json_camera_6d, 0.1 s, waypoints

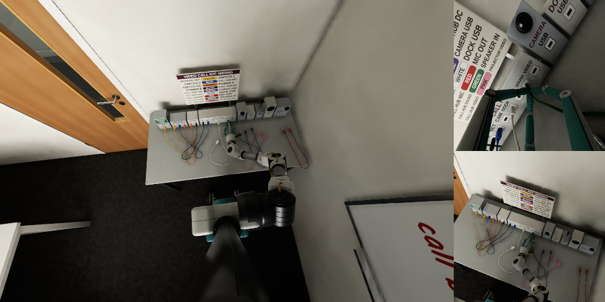R 13 -233 1336, -12 -81 57, 3 57 82, 2, tips 0 -7 198, 7 5 199, -5 5 198. Base. Camera 1203, 0 -36 -93
{"arm": {"position": [0.013, -0.233, 1.336], "rotation": [0.993, -0.114, 0.041, 0.033, 0.575, 0.818], "gripper": 0.002, "thumb": [0.000, -0.007, 0.198], "index": [0.007, 0.005, 0.199], "middle": [-0.005, 0.005, 0.198]}, "base": [0.000, 0.000, 0.000]}

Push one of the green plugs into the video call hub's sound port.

{"arm": {"position": [0.013, -0.245, 1.338], "rotation": [0.993, -0.111, 0.041, 0.030, 0.572, 0.819], "gripper": 0.000, "thumb": [0.000, 0.000, 0.196], "index": [-0.004, -0.002, 0.195], "middle": [0.003, -0.002, 0.195]}, "base": [0.000, 0.000, 0.000]}
